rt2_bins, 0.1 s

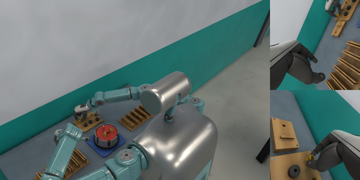R 660 63 38, 11 9 -99, 75 64 14, 6, tips 15 31 125, 16 59 126, 6 44 71. L 429 333 203, 7 26 -96, -97 25 0, 21, tips 15 -22 125, 15 -72 126, 6 -43 74. Base. Camera -261 653 1142, 50 -61 -62, -72 -69 9

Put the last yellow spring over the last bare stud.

0 121 128 138 128 128 133 255 128 128 128 128 128 128 128 128 128 128 128 128 128 128 128 200 128 128 128 128 128 128 128 128 128 128 128 128
